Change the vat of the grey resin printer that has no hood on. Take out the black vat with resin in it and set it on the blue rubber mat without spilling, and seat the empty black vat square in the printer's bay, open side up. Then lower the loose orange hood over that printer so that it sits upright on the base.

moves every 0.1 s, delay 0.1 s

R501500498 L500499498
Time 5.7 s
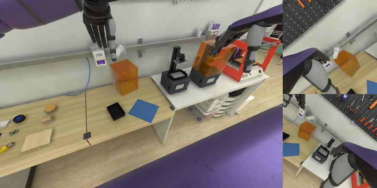C543 R613563387499600500465500594168t526481716i537682718m507683719r478684713l451681680e695495251 L455562413500600500536500407168t526519716i537318718m507317719r478316713l451319680e373522309

R501498498 L500497498
R501495498e502498523 L500494499e505508504
R501490498e504498524 L501490499e506509505
R501486498e504494525 L502487498e507506505
R501484498e504490525 L501485498e507502504
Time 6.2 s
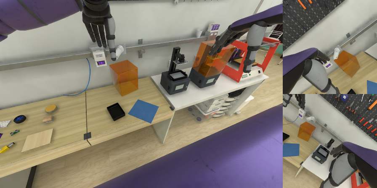C543 R613563387499600500465500594168t526481716i537682718m507683719r478684713l451681680e696497252 L454562414500600500535500406168t526519716i537318718m507317719r478316713l451319680e373524310

R501480499e504487525 L500481498e508497504
R501477498e504486526 L501478498e509495504
R501475498e503485526 L501474498e509492503
R500476498e503485525 L501475498e509491503
R500479498e502485525 L500479499e507492502
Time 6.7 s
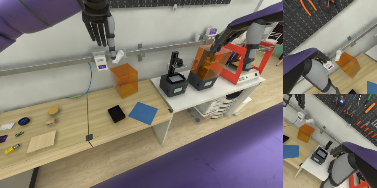C543 R612562388500600500465500594168t526481716i537682718m507683719r478684713l451681680e698501255 L454560415500600500536500407168t526519716i537318718m507317719r478316713l451319680e375530312

R501481499e502485524 L501483499e506493502
R501481499e502485524 L501482499e506492502
R501481499e502484524 L501481498e506491502
R501479498e502483524 L501479498e506489502
R501478498e502483523 L501478498e506488502
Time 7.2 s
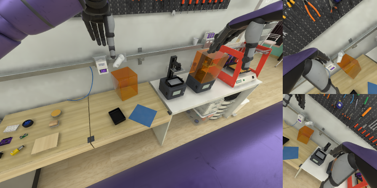C543 R612562390500600500465500594168t526481716i537682718m507683719r478684713l451681680e698503258 L453560416500600500536500407168t526519716i537318718m507317719r478316713l451319680e376533313

R501479498e501483523 L501479498e506489502
R501482498e501484524 L501482498e505491502
R501482499e501484524 L501483499e505490502
R501481499e501484524 L500481499e506489502
R501480498e501485524 L500480498e506489502
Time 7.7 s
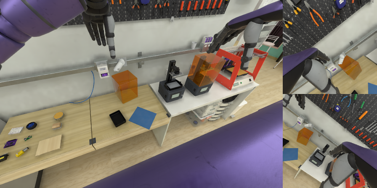C543 R611562391500600500465500594168t526481716i537682718m507683719r478684713l451681680e699505259 L453560417500600500535500406168t526519716i537318718m507317719r478316713l451319680e377535314

R501481498e501485524 L501481498e505490502
R501481498e501485524 L501481498e505490502
R501482498e501485524 L500482499e505490502
R501481498e501485525 L500481499e505489502
R500480498e501484525 L501481498e506488502
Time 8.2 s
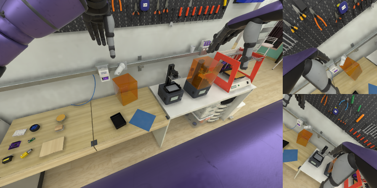C543 R611562391499600500465500594168t526481716i537682718m507683719r478684713l451681680e699506260 L453561418500600500536500407168t526519716i537318718m507317719r478316713l451319680e378538315

R501479498e500483525 L501480498e506488502
R501480498e500484525 L501480498e506488502
R501482499e501485525 L501481499e505489502
R501480499e501484526 L501480499e506488502
R501478498e500483525 L501478498e506487502
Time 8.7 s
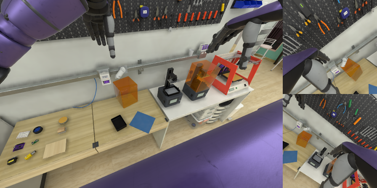C543 R611562392500600500465500594168t526481716i537682718m507683719r478684713l451681680e700507261 L452561418500600500535500407168t526519716i537318718m507317719r478316713l451319680e379540316

R501480497e500485525 L501480498e506488502
R501482497e500486525 L501482497e505489502
R501482498e500486526 L501483498e505490502
R502482499e500486526 L501483499e505490502
R501483498e500486526 L501483499e506489502
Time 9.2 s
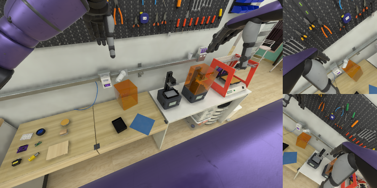C543 R611562392500600500465500594168t526481716i537682718m507683719r478684713l451681680e700508262 L452561418500600500536500407168t526519716i537318718m507317719r478316713l451319680e380542316

R501482498e500486527 L500481498e506489502
R501481498e500486527 L501480498e506489502
R501479498e500486527 L501480498e506488502
R501481498e500486527 L501483498e506489502
R501481498e500486527 L500482498e506489502
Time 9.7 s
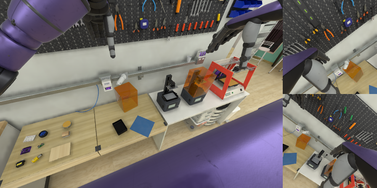C543 R611562392500600500465500594168t526481716i537682718m507683719r478684713l451681680e700509262 L452561419500600500536500407168t526519716i537318718m507317719r478316713l451319680e382545317

R501481498e500486527 L501481498e507490502
R501481498e500486528 L501481498e508490502
R501483498e500486527 L501483498e508491502
R501486498e500487527 L501486498e507493502
R501490498e500491527 L501490498e508497502
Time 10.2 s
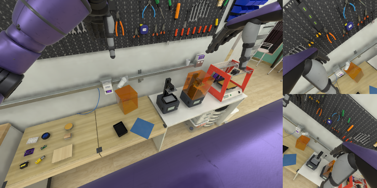C543 R611563392500600500465500594168t526481716i537682718m507683719r478684713l451681680e701509263 L452561419500600500536500407168t526519716i537318718m507317719r478316713l451319680e384548317

R501493498e500497527 L501493499e508501502
Re500502528 Le507504502
hold
hold
hold
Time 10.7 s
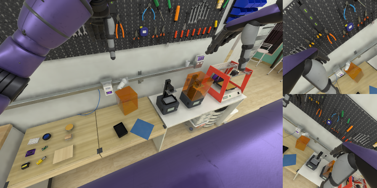C543 R611564392500600500465500594168t526481716i537682718m507683719r478684713l451681680e701509262 L452563419500600500536500407168t526519716i537318718m507317719r478316713l451319680e386552318

hold
hold
Ri502500500m501500500r500478502l501494503
Ri503500500m502500500r500432488l504453512
Ri504500500m503500500r503397442l510404488
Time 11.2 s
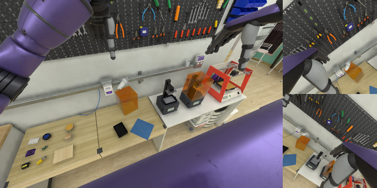C543 R611564392500600500465500594168t526482716i538682718m508683719r478666714l452674683e701509262 L452563419500600500536500407168t526519716i537318718m507317719r478316713l451319680e386551318

Rm503500500r505420414l512402436
Rr503468427l507448421
Rr501496466l501492446
Rl500502486
Rt500501501i500497501m500498500r500501496l501501493 L501499498
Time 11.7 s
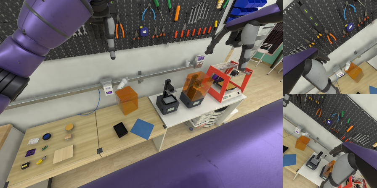C543 R611564392500600500465500594168t526481716i541682718m511683719r482570619l462568608e701509262 L452563419500600500536500407168t526519716i537318718m507317719r478316713l451319680e386551318

R500504502t500510502i500487501m500490500r500501497 L496500494e493498498
R499512508500500501500t500511502i500486501m500488500 L488501488e479494494
R497522515t500513501i500490500m500488500 L478502481e465492489
R496531521499500502500t500510500i500490500m500488500 L470504475e457491485
R496536527500500502500t500508499i500490499m500488500 L466503472e449483479
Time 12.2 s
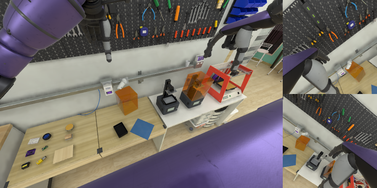C543 R610571398498600499465500594144t526496718i541666720m511668719r482570615l463568604e701510267 L446564413499600502536502407168t526519716i537318718m507317719r478316713l451319680e377549315

R496541529500500502500t500509499i500490499m500488500e500526555 L465503471e449475474
R496543530501500502500t500510500i500496500m500495500 L465503470e451470472
R496544530502500503500t500505500i500498500m500496500 L465504469e453474469
R496543531i500498500m500499500 L464503469e462487473
R495542531502501502500t500504500i500496500m500497500r500500498l500501498 L464503469
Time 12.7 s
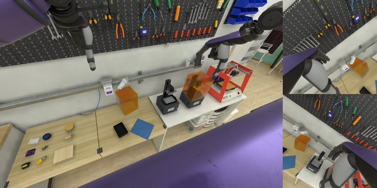C543 R607593414493600495464502593119t527509718i541654719m511655719r482570615l463568604e701519284 L427568398499600503535503407168t526519716i537318718m507317719r478316713l451319680e347537300

R494543530502501502500t500501500i501500500m500499500r500500501l501500500 L464505470
R495543531503500503500r500500501l500500501 L465505471
R496544531503500503500 L465505470
R496543531502501502500 L465505469e475508475
R496542530502501502500l501500500 L465505469
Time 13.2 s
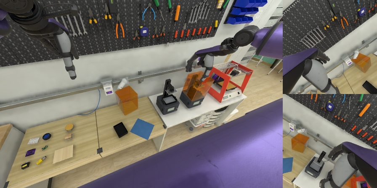C543 R603616432488599493463503593117t527510718i542653719m511654719r482570616l462568605e699535302 L408570383500600503535503406168t526519716i537318718m507317719r478316713l451319680e328540284

R495543530503501502500 L465505470
R495543531503501502500e481551537 L465504470
R495545529503501502500e478552536 L465505469
R495545528503501502500 L465505470
R496547524503502502500 L465506470
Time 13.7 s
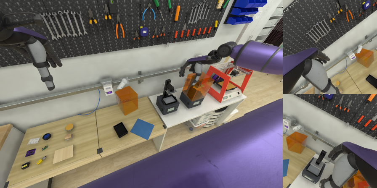C543 R600640449484598491463503593117t527510718i542654719m511654719r482570616l463568605e693557317 L389574368500600503535502406168t526519716i537318718m507317719r478316713l451319680e312544265

R496548522503502502500 L465505470
R497549520503502502500 L465505469
R497551517503501502500 L465505470
R497552513503501502500 L467505471e487505466
R497553511502502502500 L473503476
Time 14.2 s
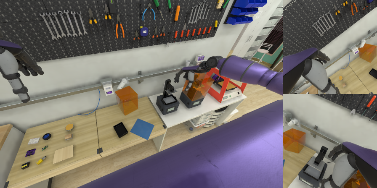C543 R598667461479597489462502593117t527510718i542654719m511654719r482570616l463568605e684577327 L371577353500600502535502406168t526519716i537318718m507317719r478316713l451319680e301549243

R498552510 L481501482
R498550509502502501500 L490501490
R498546509503502502500 L497500496
R499535507
R499524503502501500500
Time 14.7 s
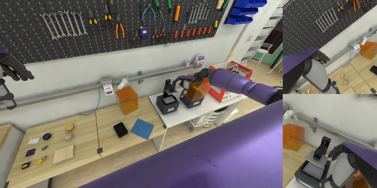C543 R596694466474596488463501593117t527510718i542654719m511654719r482570616l463568605e674594331 L363579347501600501535501406168t526519716i537318718m507317719r478316713l451319680e296550229

R500511501
hold
hold
hold
hold
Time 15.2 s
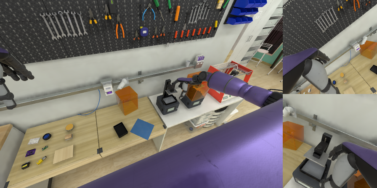C543 R595699467474596489464500593117t527510718i542654719m511654719r482570616l463568605e671598332 L363579347500600500535500407168t526519716i537318718m507317719r478316713l451319680e296549231

R501499499
hold
R502498498 L501498497
hold
hold
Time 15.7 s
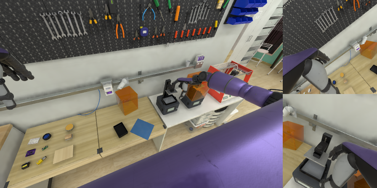C543 R595699467474596490464500593117t527510718i542654719m511654719r482570616l463568605e672598332 L363579347500600500535500406168t526519716i537318718m507317719r478316713l451319680e296549231

hold
hold
R499506498
R497514497
R495522496
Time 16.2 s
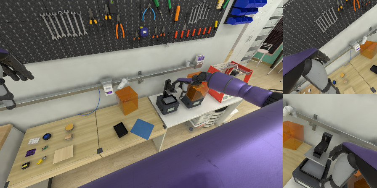C543 R595701467474596490464500593117t527510718i542654719m511654719r482570616l463568605e672599332 L363579347500600500535500407168t526519716i537318718m507317719r478316713l451319680e296549231

R493523496501501500500e479519511 L501498499
R493522495e480517511
R494517496
R496513496
R498508497 L501499498
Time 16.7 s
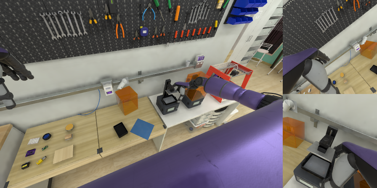C543 R591712466474596490464500593117t527510718i542654719m511654719r482570616l463568605e668604333 L363578347500600500535500407168t526519716i537318718m507317719r478316713l451319680e296549231

R500503498
hold
R501499498
hold
hold
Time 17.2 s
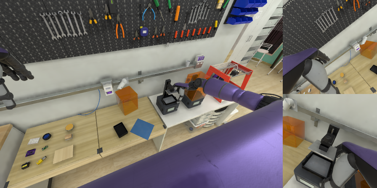C543 R591714466474596490464500593117t527510718i542654719m511654719r482570616l463568605e667605332 L363578347500600500535500407168t526519716i537318718m507317719r478316713l451319680e296549231

hold
Rt500505500i500494500m500495500
hold
Rt500505500i500494500m500495500
Rt500504500i500494500m500495500
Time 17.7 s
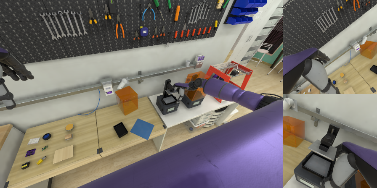C543 R591714466474596490464500593108t527514718i542648719m511649719r482570616l463568605e667605332 L363578347500600500535500407168t526519716i537318718m507317719r478316713l451319680e296549231

Rt500504500i500494500m500495500
Rt500499500i500495500m500495500
Ri500499500m500495500
Rm500495500
Rt500501500m501500500
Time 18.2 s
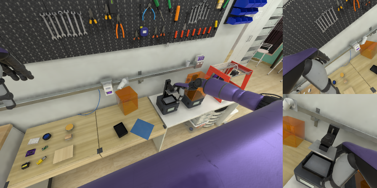C543 R591714466474596490464500593101t527515718i542642719m511642719r482570616l463568605e667605332 L363578347500600500535500407168t526519716i537318718m507317719r478316713l451319680e296549231

Rt500511500i499495500m500497499r500500498l500500498
Rt500520499i499491500m500492498r500500495l501500495
Rt501526498i499488499m500488498r500500495l501501495
Ri499488499r500500495l502501496
Rt502526498i499486499m500486498r500501495l501501496
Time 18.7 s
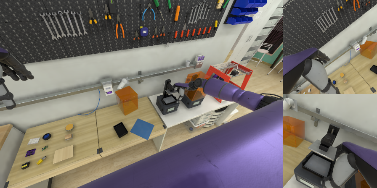C543 R591714465474596490464500593096t526518718i542641719m511641719r483570610l463569600e667605332 L363578347500600500535500407168t526519716i537318718m507317719r478316713l451319680e296549231

Rr500501495l501501496
Rr500501495l500501496
Rr500501495l500501496
Rr499501495l500501496
hold
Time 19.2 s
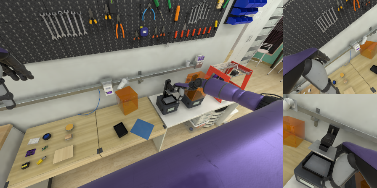C543 R591714466474596490464500593096t526518718i542640719m511640719r483571602l462571593e667605332 L363578347500600500535500407168t526519716i537318718m507317719r478316713l451319680e296549231

Rr499502497l500501497
hold
hold
R501495498r500503499l500501499
R502491498
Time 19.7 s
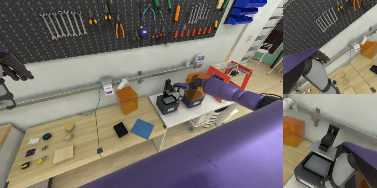C543 R591714465474596490464500593096t526518718i542640719m511640719r482573599l461572589e667605332 L363578347500600500535500407168t526519716i537318718m507317719r478316713l451319680e296549231

R502487499
R501485499
R501485500
R502485499
R502486499
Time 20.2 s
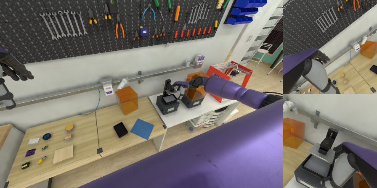C543 R591708465475596491464500593096t527518718i542640720m511640719r483575598l461573589e669602332 L363578347500600500535500407168t526519716i537318718m507317719r478316713l451319680e296549231

R502486499
R502487499
R501489499
R500494499
hold
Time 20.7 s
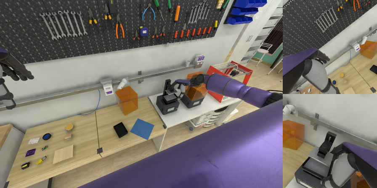C543 R591702465475596491464500593096t527518718i542640720m511640719r483575598l461573589e671599332 L363578347500600500535500407168t526519716i537318718m507317719r478316713l451319680e296549231

hold
hold
R503497498
R504497498500500501500
R507497497
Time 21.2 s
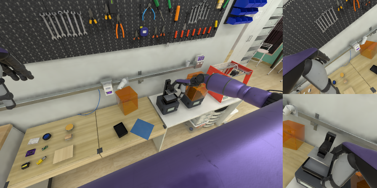C543 R591702465475596491464500593096t527518718i542640720m511640719r483575598l461573589e671599332 L363578347500600500535500407168t526519716i537318718m507317719r478316713l451319680e296549231

R509498496
R511498493
R511498491
R511497488
R511497484
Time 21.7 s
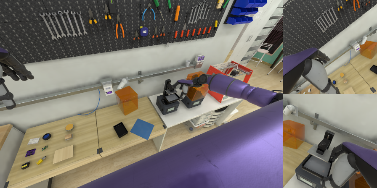C543 R596702463474596491464499593096t527518718i542640720m511640719r483575598l461573589e674597329 L363578347500600500535500407168t526519716i537318718m507317719r478316713l451319680e296549231

R512498479
R513499474
R514499471
R514499468498500501500e507492495
R513500467e506491496
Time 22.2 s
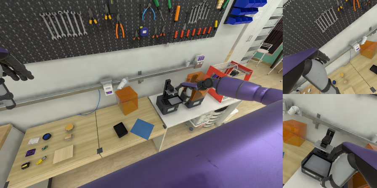C543 R601701450474596493465498594096t527518718i542640720m511640719r483575598l461573589e683589321 L363578347500600500535500406168t526519716i537318718m507317719r478316713l451319680e296549231

R513500468
R510500470
R507501472497501500500
R502502475497502500500
R498502479498502500500
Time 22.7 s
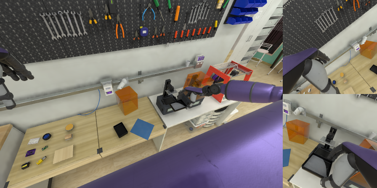C543 R605702434474596493466498594096t527518718i542640720m511640719r483575598l461573589e692574314 L363578347500600500535500407168t526519716i537318718m507317719r478316713l451319680e296549231

R491502481498503500500
R485504482498504500500
R479505482498505500500
R474505483498506500500
R469505483499507500500
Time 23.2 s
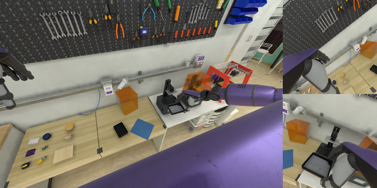C543 R597704425473596493474500597096t527518718i542640720m511640719r483575598l461573589e693571312 L363578347500600500536500407168t526519716i537318718m507317719r478316713l451319680e296549231

R466506482500508500500
R463508481500508500500
R462509480500508501500
R462510480499508501500
R462511481499508501500
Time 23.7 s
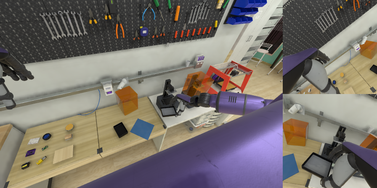C543 R579708417473596498491499600096t527518718i542640720m511640719r483575598l461573589e690588309 L363578347500600500535500407168t526519716i537318718m507317719r478316713l451319680e296549231

R461513481499507501500
R462514481499507501500
R462515482499508501500t503527498m498487498e464557500
R462516482500508501500e460556500
R462517482500508500500e457555498
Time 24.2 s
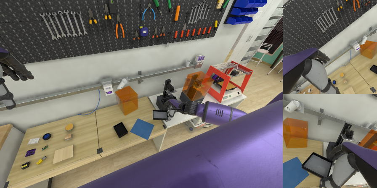C543 R559715410472596503508500600096t527518718i541640720m510640719r483575598l461573589e679614304 L363578347500600500536500407168t526519716i537318718m507317719r478316713l451319680e296549231

R463519482499508500500e455553497
R463520482499507500500e453549497
R464521482500507500500e452546496
R465520483500508501500e451542496
R465520483500508501500t501527498m500488498e450539496
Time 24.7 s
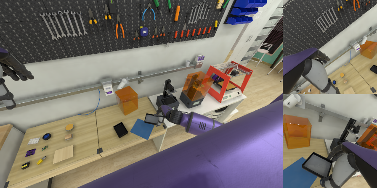C543 R540726402474596507524499597096t528518718i541640720m510640719r483575598l461573589e660639298 L363578347500600500536500407168t526519716i537318718m507317719r478316713l451319680e296549231

R466520484500507501500e450535496
R468520485500507500500e451531496
R472520487500506500500e454526497
R476520488500505501500e459521498
R481521489500504501500e466517499
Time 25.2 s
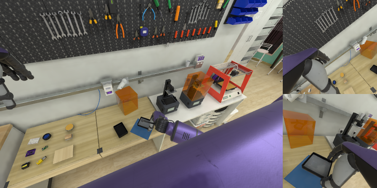C543 R524737395475596511538499593096t527518718i541640720m510640719r483575598l461573589e638656292 L363578347500600500536500407168t526519716i537318718m507317719r478316713l451319680e297549231

R485520491500503501500e470513500
R490519494500502501500e475510502
R494518496500502501500t500527498i500487499e480507503
R497516496e484505504
R498512497e487503504
